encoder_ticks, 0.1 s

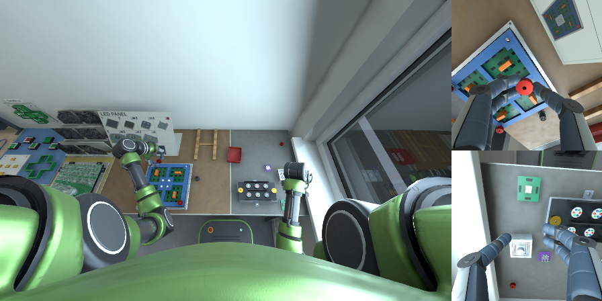R joints 13 -20 126 -37 -89 -116, 333 -346 978, 0 0 -100, -14 99 0, 50, tips 0 -34 146, 12 33 147, -12 33 147. L joints 32 4 103 38 -92 115, 479 384 979, 0 -1 -100, 76 -65 1, 17, tips 0 16 145, 12 -18 146, -12 -19 146. Torso joints 767. Base. Head 0 60. Camera 99 0 1756, 50 0 -87, 0 -100 0
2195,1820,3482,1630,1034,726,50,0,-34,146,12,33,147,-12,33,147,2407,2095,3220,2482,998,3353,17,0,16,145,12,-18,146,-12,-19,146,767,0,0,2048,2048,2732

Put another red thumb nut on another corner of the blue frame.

2195,1820,3482,1630,1034,727,50,0,-35,145,12,33,147,-12,33,147,2484,2151,3120,2473,1046,3338,3,0,5,141,12,-9,143,-12,-9,143,767,0,0,2048,2047,2732
